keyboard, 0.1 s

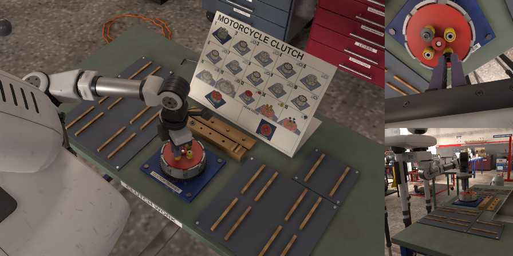R -42 929 715, 0 100 -1, 43 -1 -90, 9. Base. Camera 1026, 0 76 65, 100 0 0

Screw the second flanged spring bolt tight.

> z15
